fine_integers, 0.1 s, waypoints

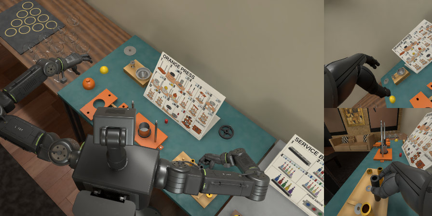R 294 -332 89, -57 43 -70, 61 79 0, 8, tips 12 25 104, 13 53 105, 6 37 54, -8 34 49, -18 34 44. L 544 305 377, 35 -25 -91, -74 52 -42, 67, tips 13 1 105, 20 -79 105, 6 -79 105, -9 -34 55, -18 -33 50. Base. Camera -341 -201 1622, 52 7 -85, 21 -98 5
29355,-33246,8898,-7634,-22460,-3160,756,1232,2465,10379,1276,5295,10508,590,3668,5432,-848,3375,4887,-1785,3381,4438,54433,30458,37670,-13300,25632,-5738,6655,1309,52,10450,2032,-7865,10543,554,-7860,10547,-870,-3412,5501,-1820,-3283,4962,0,0,0

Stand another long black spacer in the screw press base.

29152,-33069,11521,-7699,-22533,-3129,0,1426,3824,9976,1473,3929,10019,586,3714,5351,-841,3430,4822,-1738,3379,4412,54497,30467,37629,-13299,25631,-5741,6750,1317,20,10446,2030,-7881,10541,552,-7876,10548,-878,-3407,5421,-1777,-3304,4946,-8,-29,-1
